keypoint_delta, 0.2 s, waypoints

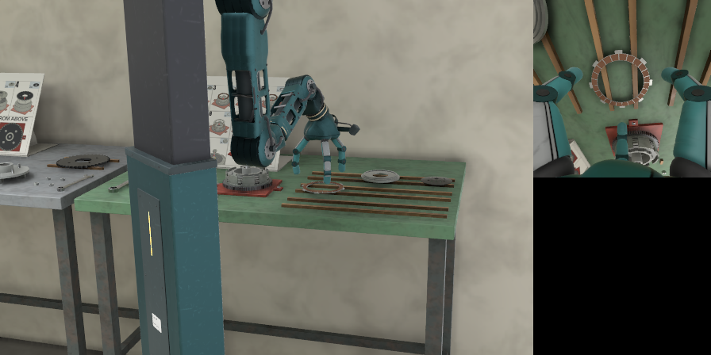R 136 499 1884, 0 100 -1, -80 0 -60, 126, tips 0 -71 153, 62 36 153, -62 36 152. Base. Camera 1404, -1 26 96, 100 3 0

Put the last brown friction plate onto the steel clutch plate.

R500518502501499507498501496t500500500i500501500m500499501 B500500500
